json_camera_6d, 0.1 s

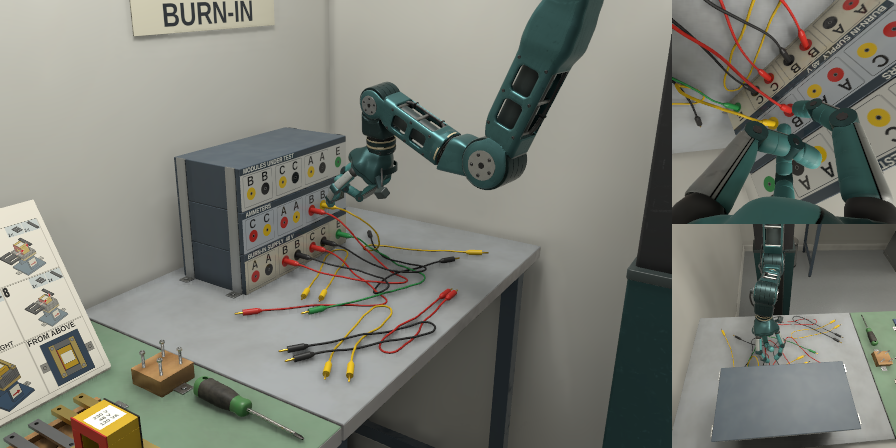R 5 -50 1433, -59 62 51, -76 -64 -11, 30, tips 0 30 106, 17 10 152, -17 10 152. Base. Camera 1441, -1 -94 -34
{"arm": {"position": [0.005, -0.050, 1.433], "rotation": [-0.258, 0.455, -0.852, -0.765, -0.635, -0.108], "gripper": 0.030, "thumb": [0.000, 0.030, 0.106], "index": [0.017, 0.010, 0.152], "middle": [-0.017, 0.010, 0.152]}, "base": [0.000, 0.000, 0.000]}

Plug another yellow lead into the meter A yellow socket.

{"arm": {"position": [-0.007, -0.038, 1.410], "rotation": [-0.016, 0.450, -0.893, -0.789, -0.554, -0.265], "gripper": 0.030, "thumb": [0.000, 0.030, 0.106], "index": [0.018, 0.010, 0.152], "middle": [-0.017, 0.009, 0.151]}, "base": [0.000, 0.000, 0.000]}
